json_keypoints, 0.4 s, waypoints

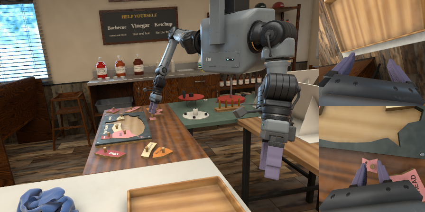R 180 -529 61, 37 -5 -93, -13 -99 0, 32. L 434 468 172, 34 13 -93, -73 -59 -35, 94. Base. Camera 911 740 487, -51 -82 -26, -83 55 -7
{"right": {"points": [136.0, -522.0, 172.3, 183.9, -503.0, 60.9, 177.1, -554.1, 61.1]}, "left": {"points": [392.5, 452.3, 284.2, 392.0, 434.4, 152.5, 475.2, 501.2, 192.4]}, "base": [0.0, 0.0, 0.000]}

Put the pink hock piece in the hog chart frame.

{"right": {"points": [136.1, -522.0, 152.3, 184.1, -503.1, 40.9, 176.9, -554.1, 41.1]}, "left": {"points": [392.5, 452.3, 284.4, 391.9, 434.4, 152.7, 475.2, 501.3, 192.7]}}
